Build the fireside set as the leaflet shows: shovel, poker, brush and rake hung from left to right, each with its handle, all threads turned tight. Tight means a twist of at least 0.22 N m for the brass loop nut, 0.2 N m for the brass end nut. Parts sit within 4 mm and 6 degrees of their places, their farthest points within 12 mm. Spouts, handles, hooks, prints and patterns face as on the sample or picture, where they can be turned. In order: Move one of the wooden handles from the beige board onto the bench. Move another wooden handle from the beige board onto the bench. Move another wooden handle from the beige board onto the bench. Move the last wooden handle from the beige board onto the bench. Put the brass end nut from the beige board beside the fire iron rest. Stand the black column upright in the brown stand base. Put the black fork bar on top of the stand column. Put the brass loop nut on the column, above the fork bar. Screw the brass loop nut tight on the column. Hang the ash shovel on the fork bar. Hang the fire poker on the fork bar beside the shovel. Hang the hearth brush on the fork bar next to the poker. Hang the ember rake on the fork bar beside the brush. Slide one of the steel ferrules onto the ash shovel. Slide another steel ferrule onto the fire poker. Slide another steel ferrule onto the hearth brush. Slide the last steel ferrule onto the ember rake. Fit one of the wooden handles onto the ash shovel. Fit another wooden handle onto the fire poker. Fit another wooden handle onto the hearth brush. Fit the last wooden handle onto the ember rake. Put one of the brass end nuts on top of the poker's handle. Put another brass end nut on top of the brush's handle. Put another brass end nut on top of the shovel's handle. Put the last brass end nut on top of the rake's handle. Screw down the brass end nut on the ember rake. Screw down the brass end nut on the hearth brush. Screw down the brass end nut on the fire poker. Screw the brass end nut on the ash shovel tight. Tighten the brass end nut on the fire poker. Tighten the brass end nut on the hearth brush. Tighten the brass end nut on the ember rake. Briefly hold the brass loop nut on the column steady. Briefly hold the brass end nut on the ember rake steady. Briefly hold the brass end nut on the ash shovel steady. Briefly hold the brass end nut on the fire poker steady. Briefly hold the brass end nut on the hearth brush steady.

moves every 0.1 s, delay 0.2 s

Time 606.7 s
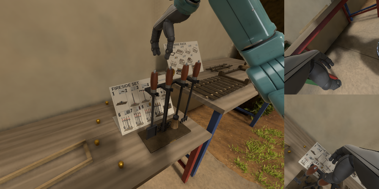C531 R515523358499600503449497586044t515518624i521576626m504576626e576526313 L404681190500600500527500404049t515485624i521421626m504421625e455584146 E485531

R465533477499488500500
R473542480499490500500
R479548485499492500500
R484552489499494500500
